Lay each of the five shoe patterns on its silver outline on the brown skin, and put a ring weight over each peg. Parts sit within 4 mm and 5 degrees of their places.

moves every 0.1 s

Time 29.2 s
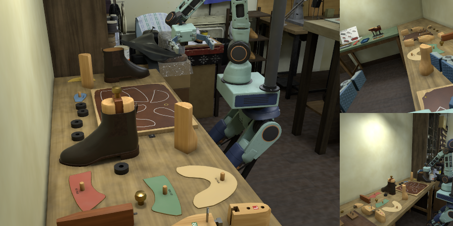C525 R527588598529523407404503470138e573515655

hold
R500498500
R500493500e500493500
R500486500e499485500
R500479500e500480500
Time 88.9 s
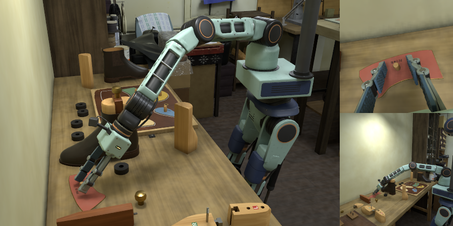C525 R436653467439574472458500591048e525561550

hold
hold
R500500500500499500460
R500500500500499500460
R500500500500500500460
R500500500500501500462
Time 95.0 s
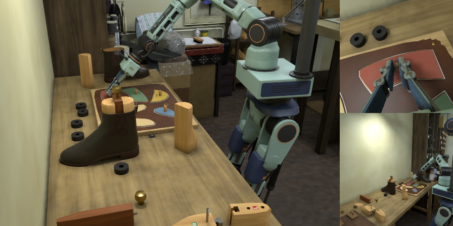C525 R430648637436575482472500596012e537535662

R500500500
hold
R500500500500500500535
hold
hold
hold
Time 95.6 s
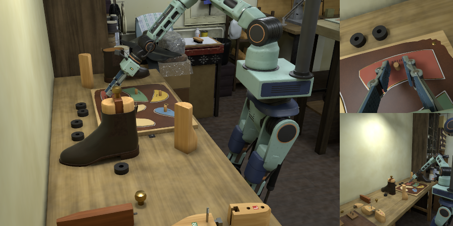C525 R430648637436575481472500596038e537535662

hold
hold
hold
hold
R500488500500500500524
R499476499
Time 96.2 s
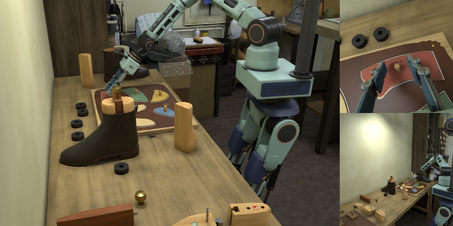C525 R430644637436575482472500596053e539535663

R493471493500506500500
R486473485500513499500
R481479479500515499500
R481486482500516500500e475475418
R480492484500517501500
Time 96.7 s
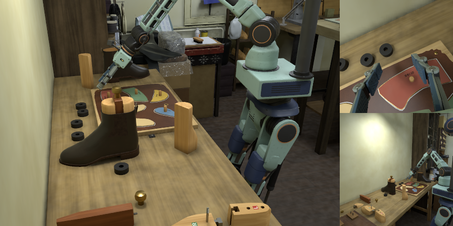C525 R422634630434575496495501600071e530518634

R478495481501518501500
R478499479501519500500
R478502479501519500500
R479507480501518500500
R482513481501516500500e488527449
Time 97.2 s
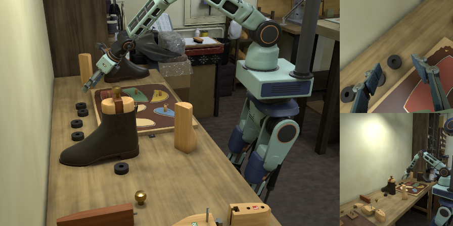C525 R410635619436575518528501596071e521523597

R487516486501512500500e490526465
R492516493501507501500e492521479
R497512497
R499506499501501500500
R500501500
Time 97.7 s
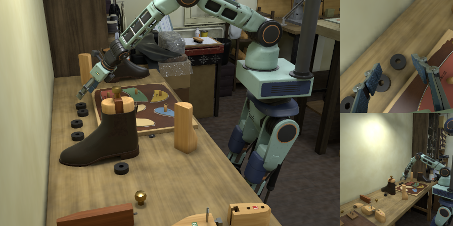C525 R407640616438574525537500593071e517532587

hold
hold
R497503501
R491507504
R486514506
R485520506499500500500
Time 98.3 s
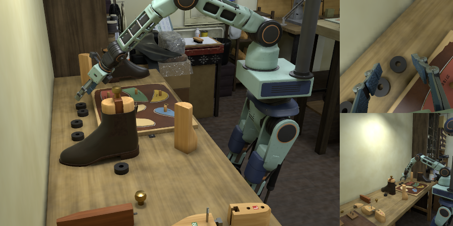C525 R405642617438574525537500593071e515536589

R489522504
R493521503
R497517501500500501500
R499512500
R500507499
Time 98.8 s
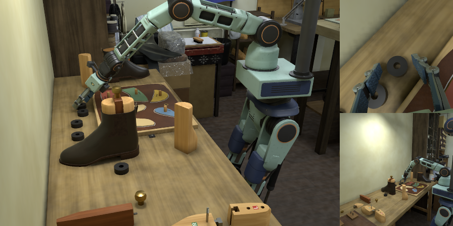C525 R400653618438574524537501593071e511545590

hold
hold
hold
R500500500500500500460
R500500500500500500460
R500500500500500500460
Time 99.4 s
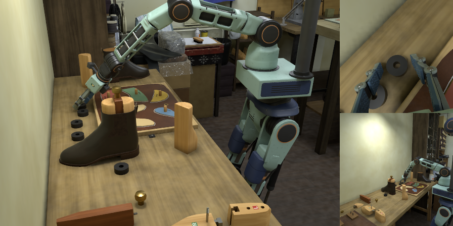C525 R400654618438574524537501593061e511546590

R500500500500500500460
R500500500500500500460
R500500500500500500490
R500497501500500500490
R503487502500500500490
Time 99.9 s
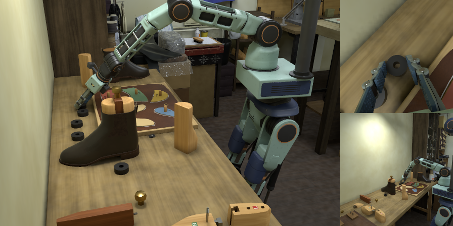C525 R401654618438574524537500593047e511546590

R509476504500499500500
R522468507500498500500
R533468512500497500500
R541472515500496499500
R545480517500496499500
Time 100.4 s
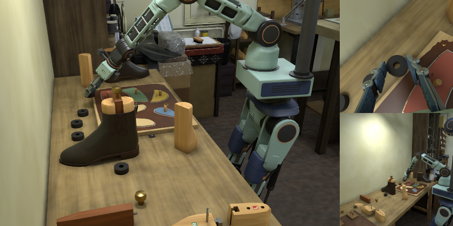C525 R414639623437574521533501595047e519527590

R548487518500496499500
R548492517500496499500
R544497516500496499500
R537502514500497499500
R525506510500498499500
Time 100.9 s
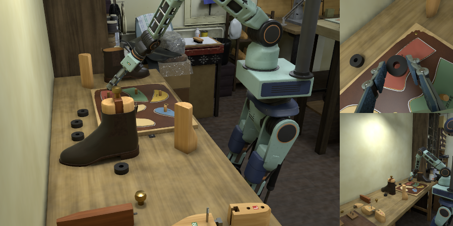C525 R438636632436575516525501597047e527516586

R515508506
hold
R502501501
hold
hold
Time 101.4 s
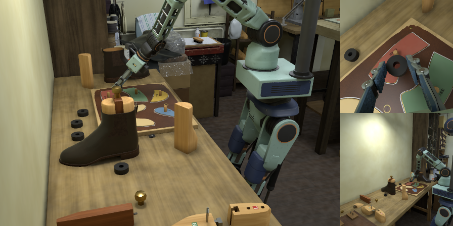C525 R441638633436575516525501597047e527517585

R489501503
R478503505
R474504507
R477503506
R486503504
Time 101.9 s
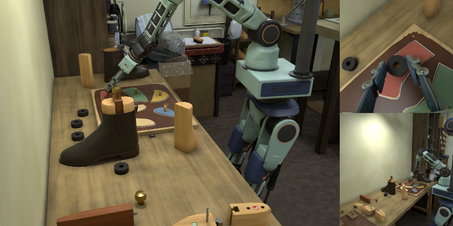C525 R432640636436576516525501597047e523520592

R494504501
R499505500
R500507500
R500511500
R500514500
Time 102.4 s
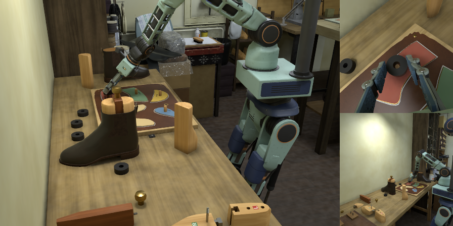C525 R430644636436575515525501597047e520524591

R501513500
R501509500
R500505500
R500501500
R500501500500500500500
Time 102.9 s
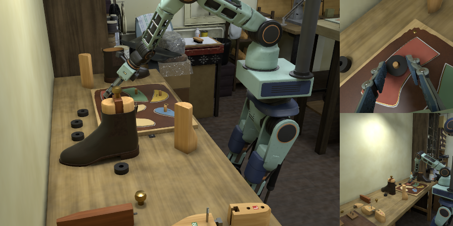C525 R430648637436575516525501597047e518528589

hold
R500501500500500500525
hold
hold
hold
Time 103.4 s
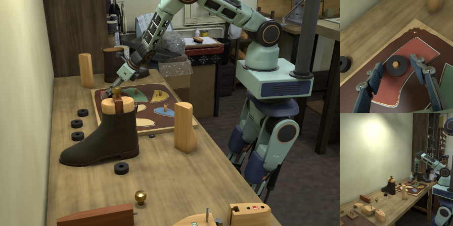C525 R430648636436575516525501597069e518529589

hold
hold
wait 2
R500488500
R500476498500499500500
R496467490500498500500
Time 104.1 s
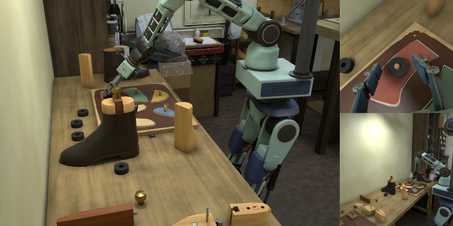C525 R430643636436575515524501597072e520524590

R491467479500496500500
R485480467500493500500
R482497459500491500500
R480509455500490500500
R480513453500490501500
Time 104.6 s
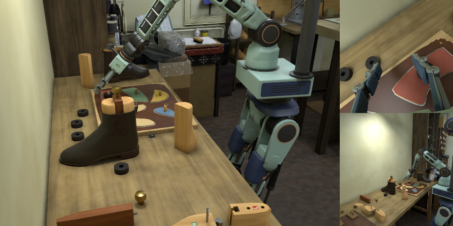C525 R422636618434575507511500599072e524519592

R483511460500491501500
R485509464500492500500
R489505474500495500500
R493502483500497501500
R497501491
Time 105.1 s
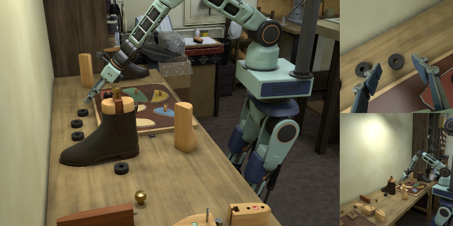C525 R415640602433574500499500600072e521525588

R499501497500499500500
hold
R500499501
R499500500
R494504500
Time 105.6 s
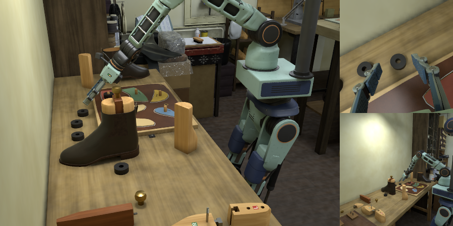C525 R414640601433574499499500600072e520525588

R488509501499500500500
R484516501
R484521501
R489522500
R494520500
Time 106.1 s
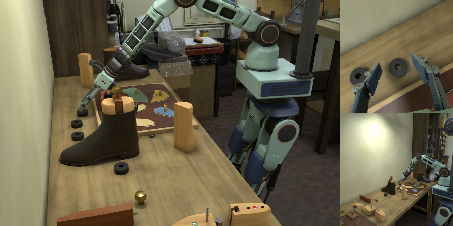C525 R407649601434575499499501600072e515534592

R498515500
R499510499
R500505500
hold
hold
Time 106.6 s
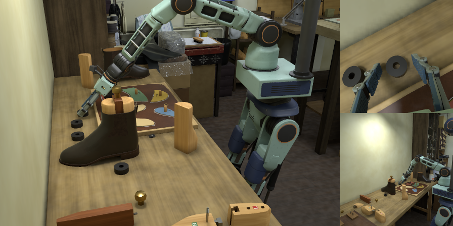C525 R407654601433574499498501600072e513539590

hold
R500500500500500500460
R500500500500500500460
R500500500500500500460
R500500500500500500460
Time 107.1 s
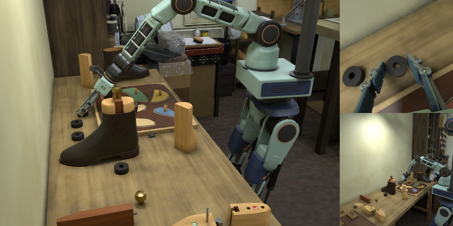C525 R407654601433574499498501600047e513539590

R500499500500500500460
R500499500500500500490
R500499500500500501490
R500499500500500501490
R501493501500500500500
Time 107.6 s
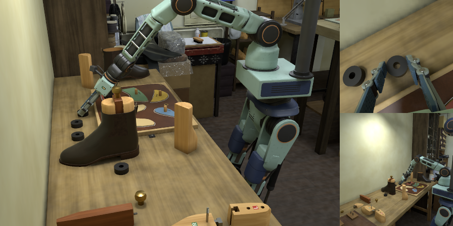C525 R407654601433574499498500600047e513539588

R503482503
R511471508500501500500
R523465514500503500500
R533466520500504500500
R539474525500504499500
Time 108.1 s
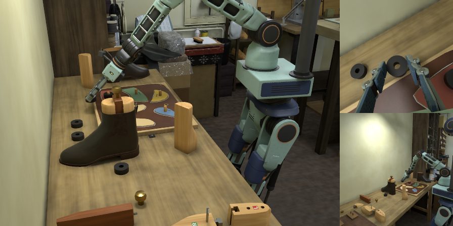C525 R418638608433574501503501600047e521524588

R542483527500504499500
R544488529500505499500
R545491529500506500500
R545494529500506500500
R545497529500505499500
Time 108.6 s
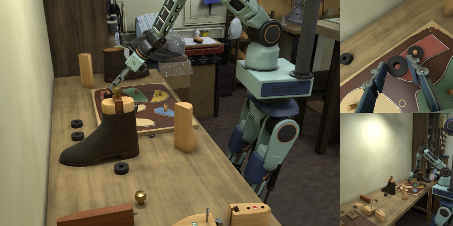C525 R442633623433574507512501599047e531513584

R546499530500505499500
R545502530500505499500
R544504529500506499500
R542506528500506499500
R538507524500504500500
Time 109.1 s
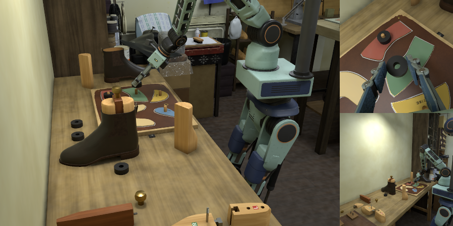C525 R466635638435575513522502598047e534509586

R529508519500503500500
R519508513
R510506507500502499500
R504503503
hold
